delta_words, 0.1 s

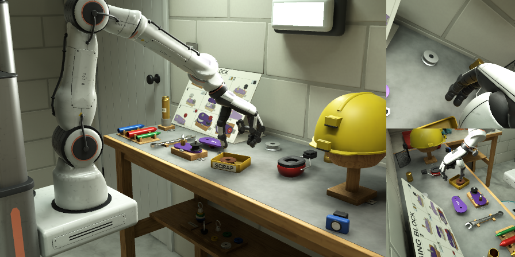R 151 457 1499, 0 100 -1, 97 1 26, 76, tips 21 18 177, 34 115 178, 9 115 178, -14 57 93, -30 56 84. Base. Camera 533, 0 26 96, 100 1 0

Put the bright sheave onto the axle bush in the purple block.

R right 39 away 40 ccw 3 open 1t500500500i500500500m500500500r500500500l501500501 B500500500
